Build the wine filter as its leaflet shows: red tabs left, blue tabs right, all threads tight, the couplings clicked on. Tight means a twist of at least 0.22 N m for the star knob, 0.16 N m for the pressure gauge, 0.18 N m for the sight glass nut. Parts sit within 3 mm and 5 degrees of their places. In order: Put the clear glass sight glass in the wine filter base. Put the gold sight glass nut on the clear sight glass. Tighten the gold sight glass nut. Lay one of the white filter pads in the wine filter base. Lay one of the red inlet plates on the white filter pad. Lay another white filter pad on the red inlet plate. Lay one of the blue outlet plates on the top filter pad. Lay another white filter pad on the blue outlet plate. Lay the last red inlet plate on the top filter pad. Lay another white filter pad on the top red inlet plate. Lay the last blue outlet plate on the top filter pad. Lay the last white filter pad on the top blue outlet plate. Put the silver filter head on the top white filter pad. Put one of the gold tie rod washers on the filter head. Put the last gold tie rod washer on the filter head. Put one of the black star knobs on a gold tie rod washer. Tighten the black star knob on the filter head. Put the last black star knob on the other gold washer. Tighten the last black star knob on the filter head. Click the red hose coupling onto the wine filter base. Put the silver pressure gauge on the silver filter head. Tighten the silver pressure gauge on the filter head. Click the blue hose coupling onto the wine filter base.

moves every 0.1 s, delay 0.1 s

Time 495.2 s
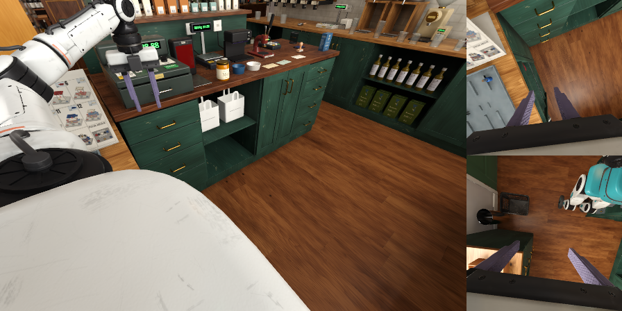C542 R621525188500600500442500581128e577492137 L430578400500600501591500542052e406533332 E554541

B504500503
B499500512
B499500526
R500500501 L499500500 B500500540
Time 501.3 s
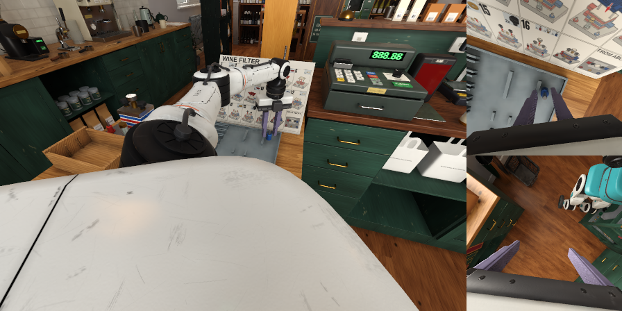C541 R594525143500600500479500598128e534492114 L539620421500600500599500517036e488547365 E577541

L500500500
hold
hold
L500500500
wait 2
L498483500
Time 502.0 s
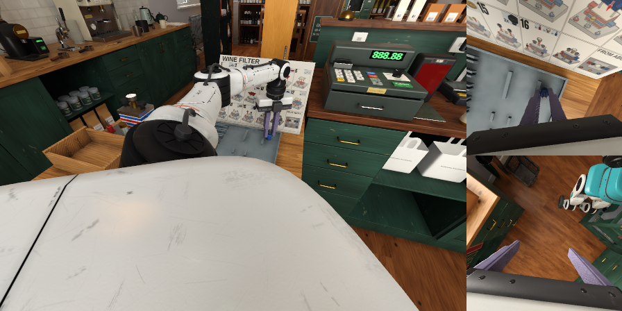C541 R594525143500600500479500598128e534492114 L539621421500600500599500517021e488547365 E577541

L492467499500499500500
L475468498500496500500
L457479497499493500500
L446489497499491500500
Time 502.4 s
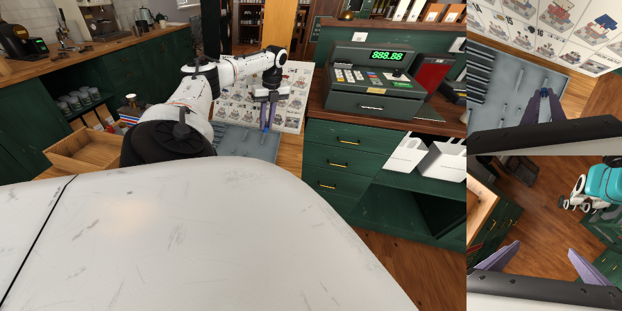C541 R594525143500600500479500598128e534492114 L532610420500600501598500521021e482543366 E577541

L442494496499490500500
L440496495499490500500e452477488
L440497495499490500500e457479485
L440498495499490500500e461481483
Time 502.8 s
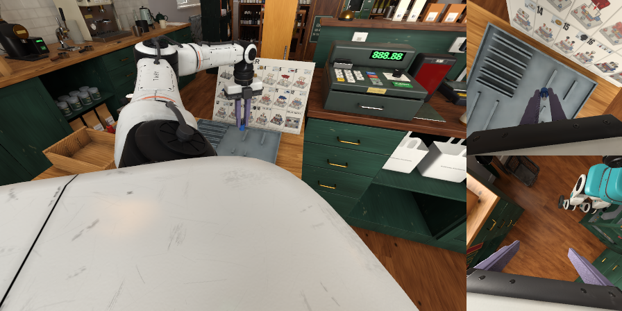C541 R594525143500600500479500598128e534492114 L507607419501600501594499535021e460533363 E577541

L440498496499490501500
L441498496499491500500
L440497496500491500500
L440497496500490500500
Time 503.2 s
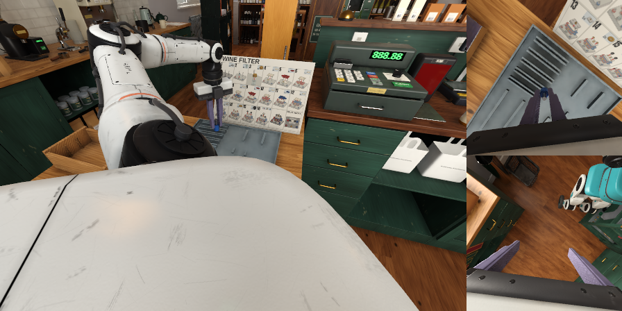C542 R594525143500600500479500598128e534492114 L480606417500600500588500548021e444525355 E577541

L440497496500490500500
L440498496500490501500
L440498496500490501500
L441498496499490500500
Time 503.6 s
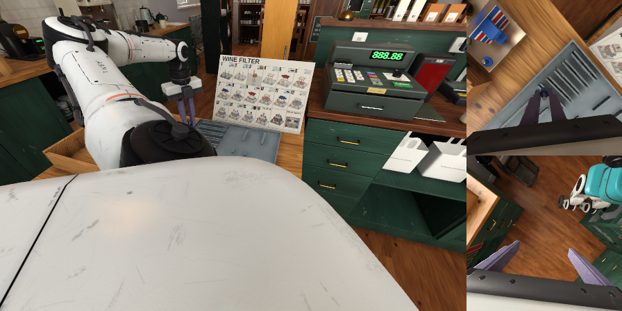C542 R594525143500600500479500598128e534492114 L454605415500600500579500561021e433522346 E577541

L441497496499490500500
L440498496500490501500
L441498496500491501500
L446499496500491501500
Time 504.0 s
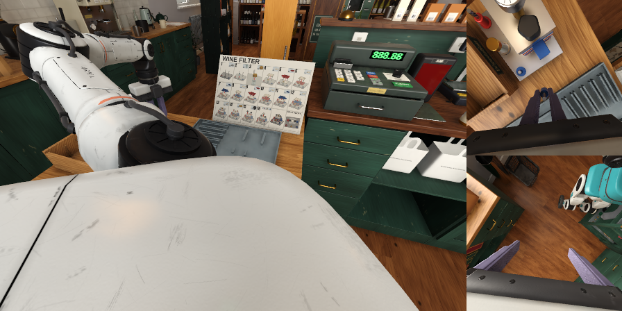C542 R594525143500600500479500598128e534492114 L428604413501600500569500572021e427523340 E577541

L453502497500492501500
L466507498500494501500
L479510499
L490507500500499501500
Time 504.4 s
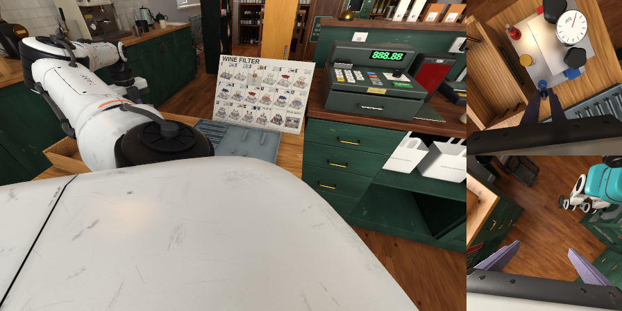C541 R594525143500600500479500598128e534492114 L411606412501600499561500579021e425528339 E577541

hold
hold
hold
hold
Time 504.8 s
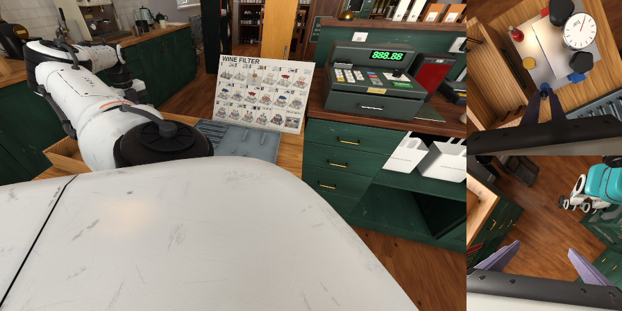C541 R594525143500600500479500598128e534492114 L409607412500600499561500579021e425529340 E577541

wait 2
L501503501501500500500
L501506502
L500507501
L500506500
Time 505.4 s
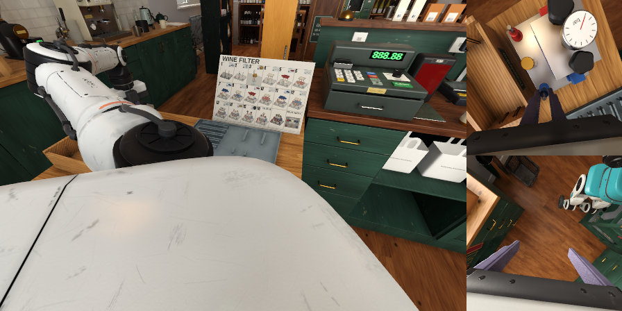C541 R594525143500600500479500598128e534492114 L409609413500600500561500579021e425530340 E577541

L500505500
L500505500
hold
hold
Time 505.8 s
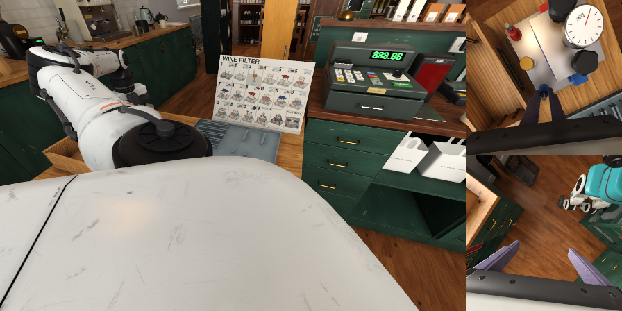C541 R594525143500600500479500598128e534492114 L409611413500600500561500579021e425531340 E577541

hold
L500503500
L500506500
L500509500
L501511500e501502501
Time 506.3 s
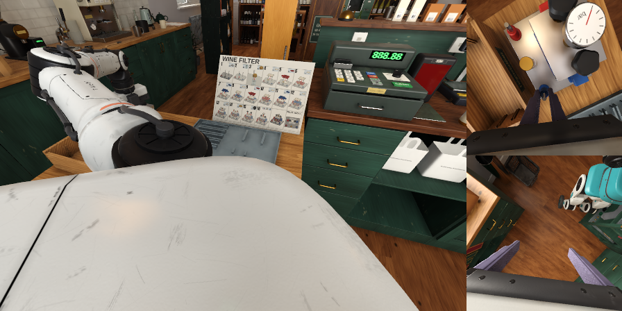C541 R594525143500600500479500598128e534492114 L409612413500600501561500579021e425532340 E577541

L501511500e502501503
L501512500e501504501
L500515500
L501514500
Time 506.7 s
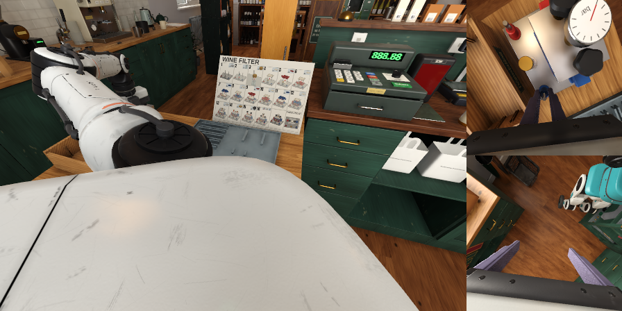C541 R594525143500600500479500598128e534492114 L409614413500600501561499579021e425532341 E577541

L501514500
hold
hold
hold
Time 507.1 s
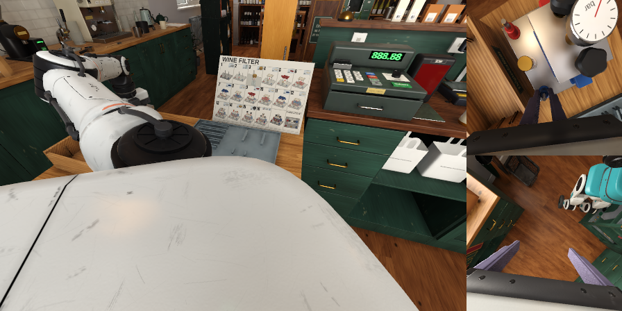C541 R594525143500600500479500598128e534492115 L409615413500600501561499580022e425533341 E577541

L501507500
L501503500
L501501500
L501499500500500500510
L501499500500500500509
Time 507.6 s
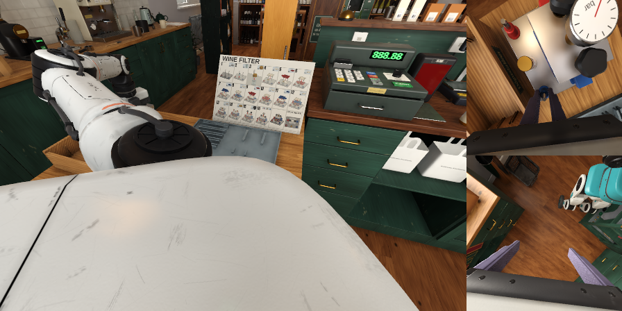C542 R594525143500600500479500598128e534492114 L409615413500600500561500579021e425532340 E577541

hold
hold
hold
hold
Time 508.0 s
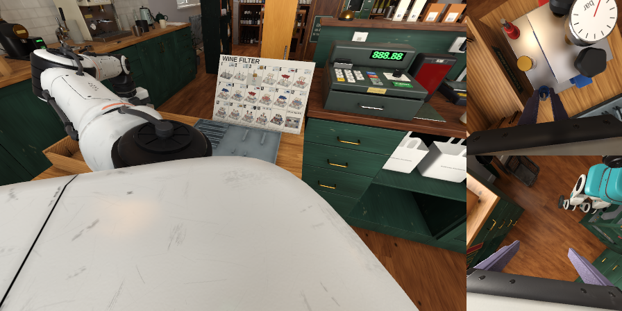C542 R594525143500600500479500598128e534492114 L409615413500600501561500579030e425532340 E577541

L499499500
L499495500
L500490500
L500488499
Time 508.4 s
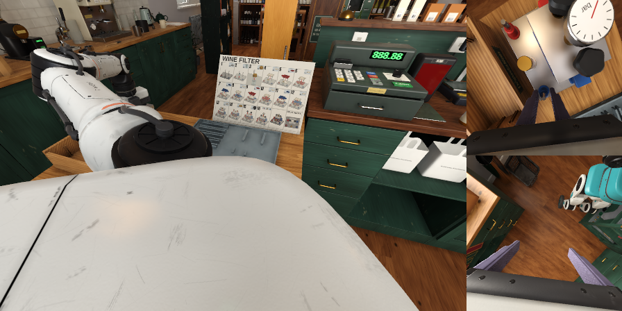C542 R594525143500600500479500598128e534492114 L409614413500600500561500579030e425532340 E577541

L500488500500500500470
L500493500
hold
hold
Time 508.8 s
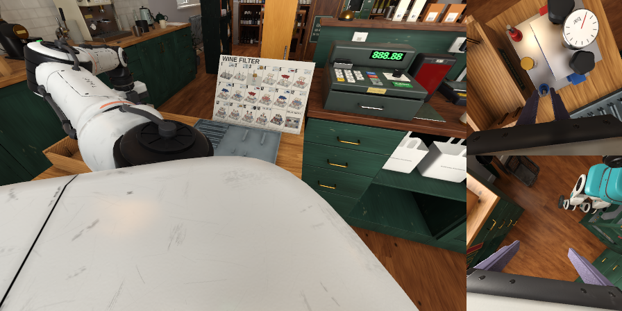C541 R594525143500600500479500598128e534492114 L409609413500600500561500579030e425529340 E577541

hold
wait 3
L500504500
L500508500
L500511500
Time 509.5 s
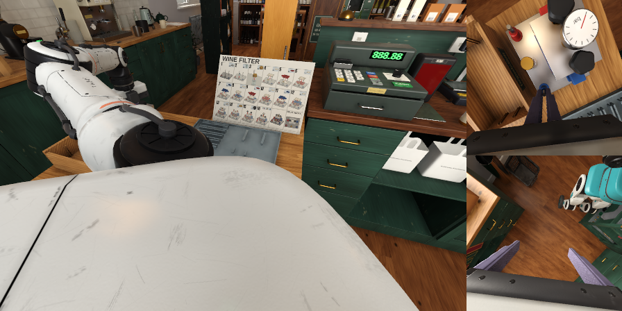C541 R594525143500600500479500598128e534492114 L409609413500600501561500579010e425529340 E577541

L500515501
L500519501
L500520501
L500520501
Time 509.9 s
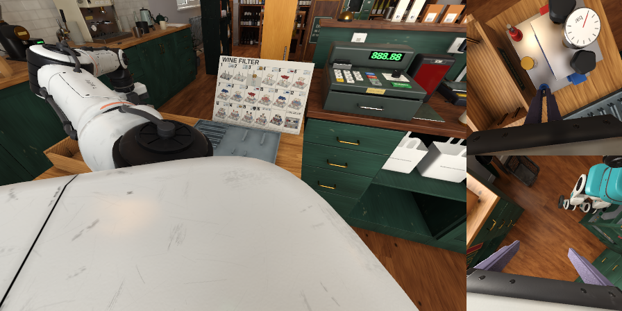C541 R594526144500600500479500598128e533492115 L409610413500600501560499580011e425531341 E577541

hold
hold
hold
L500509501
L500506501
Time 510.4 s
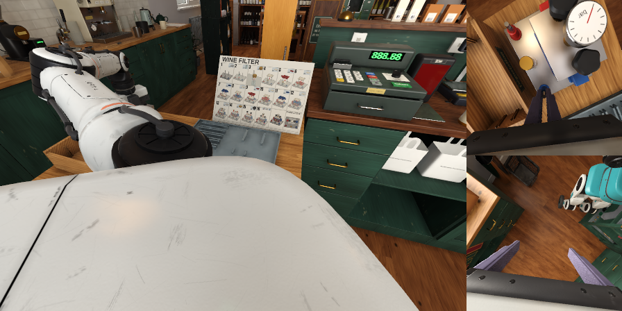C541 R594525143500600500479500598128e534492115 L409612413500600501561499580010e425532341 E577541

L500503501
L500501501
L500499500
L500498500
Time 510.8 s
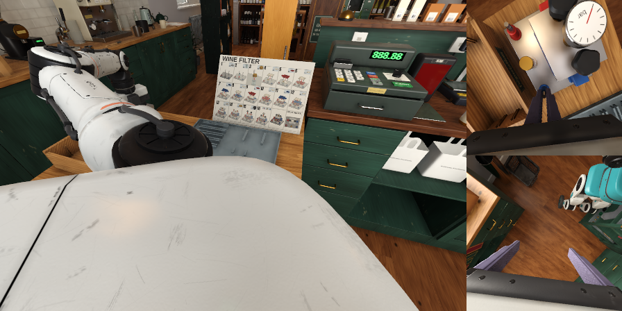C541 R594525143500600500479500598128e534492114 L409612413500600500561500579010e425531340 E577541

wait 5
L500496500
hold
hold
hold
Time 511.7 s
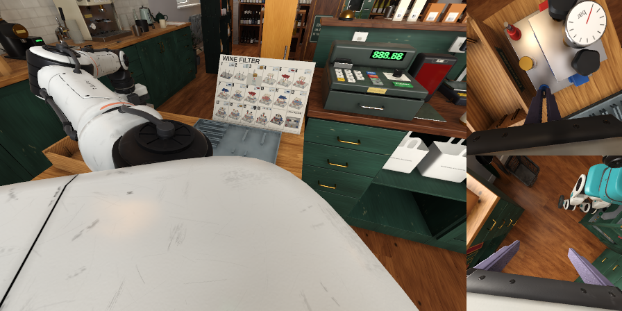C542 R594524143500600500479500598128e534492114 L409612412500600500561500579010e425531340 E577541

L500497500
L500498500501500500524
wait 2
L500499500500500500500
L500500500
